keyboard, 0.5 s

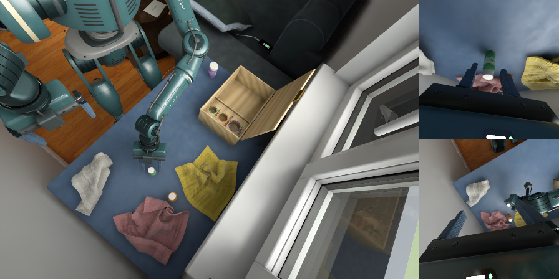R -267 479 182, 0 100 0, 76 0 65, 110. L -98 773 142, 0 89 -46, 100 -2 -4, 49. Base. Camera 1576, 16 93 33, 99 -17 0

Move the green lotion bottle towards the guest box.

L> a2 f16 s11 x3
